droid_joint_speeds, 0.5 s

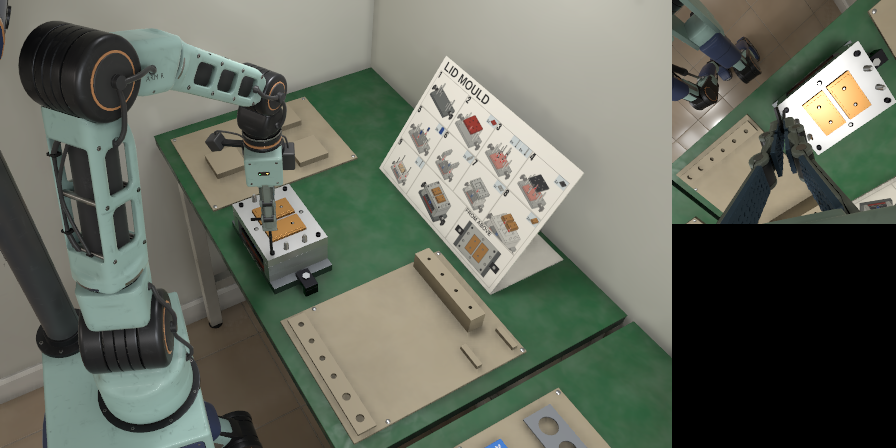R joints -77 8 -34 123 6 51 54, 287 256 179, -1 -1 -100, 26 97 -1, 4. Torso joints 337. Base. Camera 115 -566 1059, 23 64 -73, 94 -33 1

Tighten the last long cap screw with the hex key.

[0.15, 0.00, 0.14, -0.01, -0.03, -0.01, -2.17, 1.00, 0.001, 0.000, 0.000, 0.000]
